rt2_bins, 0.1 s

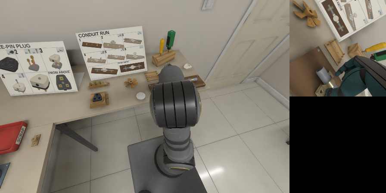R 462 -110 51, -2 -23 -97, 100 -2 -2, 21, tips 13 16 105, 13 62 105, 5 36 62. Base. Head -16 53. Camera 11 139 577, 58 -16 -80, -27 -96 0

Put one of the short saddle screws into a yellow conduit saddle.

0 128 130 133 128 128 128 189 128 128 128 128 128 128 128 128 128 128 128 128 128 128
